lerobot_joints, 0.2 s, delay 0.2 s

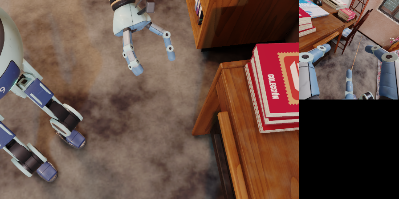R joints -63 48 121 -86 73 -93, 343 260 286, 80 -43 -42, -50 -86 -9, 95, tips 0 -60 146, 46 27 147, -46 27 147. Torso joints 272. Camera 583 -58 1001, -23 32 -92, 79 61 1
{"j1.pos": -63.3, "j2.pos": 47.6, "j3.pos": 120.5, "j4.pos": -86.4, "j5.pos": 72.8, "j6.pos": -93.1, "grip.pos": 67, "thumb_x.pos": 0.0, "thumb_y.pos": -60.2, "thumb_z.pos": 146.5, "index_x.pos": 45.8, "index_y.pos": 26.7, "index_z.pos": 146.5, "middle_x.pos": -45.8, "middle_y.pos": 26.7, "middle_z.pos": 146.5, "t1.pos": 272.1}

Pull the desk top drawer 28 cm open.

{"j1.pos": -54.1, "j2.pos": 44.5, "j3.pos": 117.6, "j4.pos": -82.2, "j5.pos": 58.5, "j6.pos": -95.1, "grip.pos": 53, "thumb_x.pos": 0.0, "thumb_y.pos": -46.1, "thumb_z.pos": 146.5, "index_x.pos": 38.2, "index_y.pos": 21.8, "index_z.pos": 146.6, "middle_x.pos": -39.1, "middle_y.pos": 22.1, "middle_z.pos": 146.6, "t1.pos": 272.1}
